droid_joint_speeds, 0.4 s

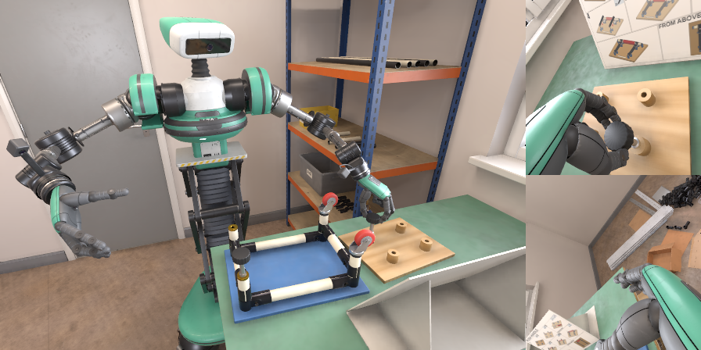R joints 42 63 -37 93 -76 36 -108, 594 -239 1194, 26 96 -13, 84 -29 -46, 96, tips 15 -12 123, 21 106 124, 4 106 125, -13 107 122, -28 104 102. L joints 10 59 -14 102 27 -73 63, 478 456 972, 1 -1 -100, -74 -67 -1, 33, tips 15 -23 124, 24 -72 125, 6 -70 125, -10 -41 58, -21 -40 53. Torso joints 389. Base. Camera 1095 -72 1477, -87 23 -42, 28 96 -4

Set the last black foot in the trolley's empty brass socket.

[0.00, 0.00, 0.00, 0.00, 0.00, 0.00, 0.00, 0.00, 0.000, 0.000, 0.000, 0.000, 0.000, 0.000, 0.000, 0.000, 0.000, 0.000, 0.000, 0.000, 0.000, 0.000, 0.000, -0.09, 0.23, 0.24, 0.32, 0.19, -0.08, -0.07, 0.80, 0.000, 0.000, 0.000, 0.000, 0.000, 0.000, 0.000, 0.000, 0.000, -0.002, -0.002, -0.004, -0.001, -0.003, -0.003, 0.000, 0.000, 0.000, 0.000]
